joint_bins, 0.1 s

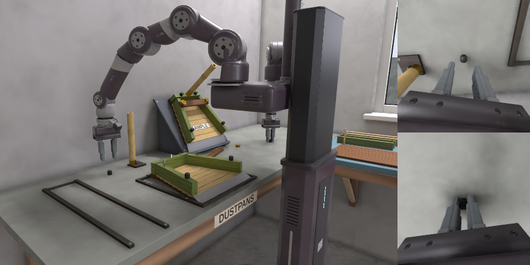R joints 59 82 -7 91 0 14 -15, 273 -549 15, 0 0 -100, 70 71 0, 16. L joints 21 58 37 49 0 35 -36, 505 359 76, 0 0 -100, 25 97 0, 36. Torso joints 823. Base. Camera -456 922 388, 64 -74 -20, -75 -66 0

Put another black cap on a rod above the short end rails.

128 124 128 131 128 128 128 1 128 128 128 128 128 128 128 98 128 128 128 128
